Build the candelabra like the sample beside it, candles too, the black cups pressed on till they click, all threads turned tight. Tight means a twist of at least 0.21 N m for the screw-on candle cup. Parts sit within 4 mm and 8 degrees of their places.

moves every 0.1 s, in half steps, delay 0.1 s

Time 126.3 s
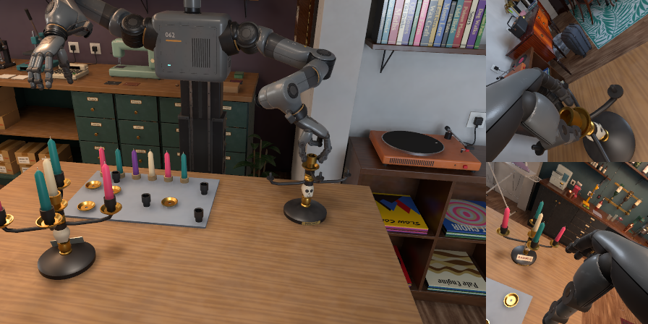C526 R368574526512598484483486402096t517487622i529606623m506607625r482607621e333520642 L561621512500600500401500488031t517479623i525431625m506432625r487460567e573566592

Li500505500m500506500
L500500500500508500500i500505500m500506500
L500502500500546500500i500505500m500500499
L498502499499586502500t500495499i500501499m500503498
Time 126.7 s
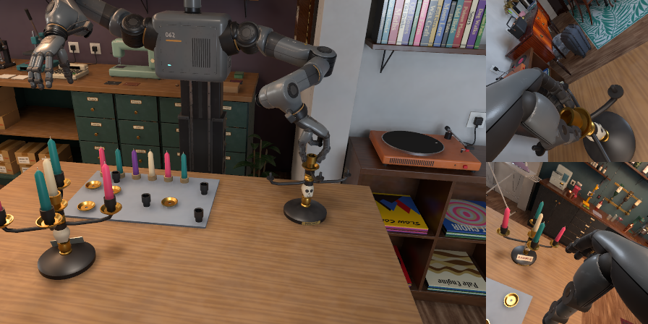C526 R368574526512598484483486402096t517487622i529606623m506607625r482607621e333520642 L561621513500600500401500490027t517480623i525436625m506436626r487460567e573564593

L497500501497606501500t501488498i500503498m500506497r500499498
L497498501497612501500t501483497i500506498m500509497r500500497
L497498501498612499500t501482496i499507498m500509497r500500497
L497498501498610499500i499508498m500509497r500500497
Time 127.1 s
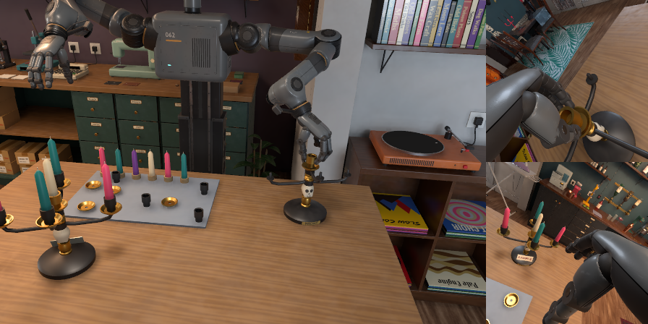C526 R368574526512598484483486402096t517487622i529606623m506607625r482607621e333520642 L561621512500600500425500566024t518477623i525437624m506437625r487460564e580543609

L497498501499602502500m500510496r500500497
L497500503499594502500t500484496r500500497
L499500504499580502500r500500497
L501498504499564502500
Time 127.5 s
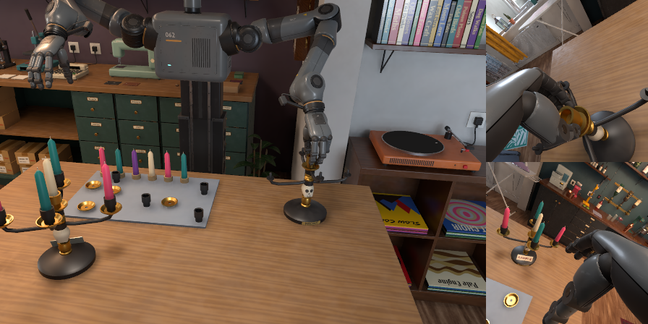C526 R368574526512598484483486402096t517487622i529606623m506607625r482607621e333520642 L560621512501600501481499598023t518477623i525437624m506437625r487460561e578531613

L501498503499552502500i499509497r500499497
L501498503500546500500
L501500503500546500500
L501500503500550500500t499485497r500499499
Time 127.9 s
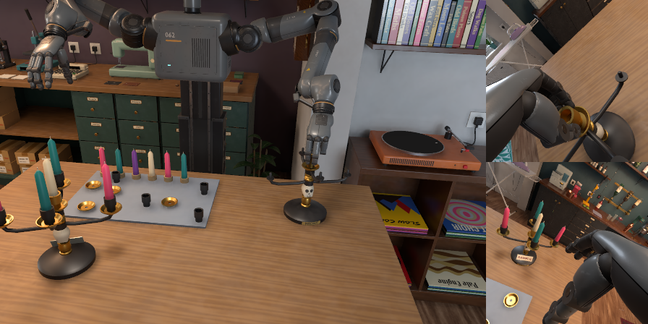C526 R368574526512598484483486402096t517487622i529606623m506607625r482607621e333520642 L560621513500600500523500597023t517476623i525437624m506437625r487459558e577529613

L501498503500554500500
L501498503499556502500
L501498503499558502500
L501496503500576500500
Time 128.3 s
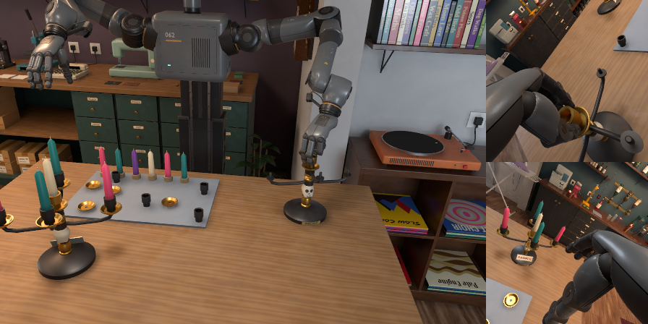C526 R368574526512598484483486402096t517487622i529606623m506607625r482607621e333520642 L560621513501600500558500581023t517477623i525437624m506437625r487458557e578535611

L504496501500596500500
L504496501499608502500
L506496502500610500500
L504496499500576500500
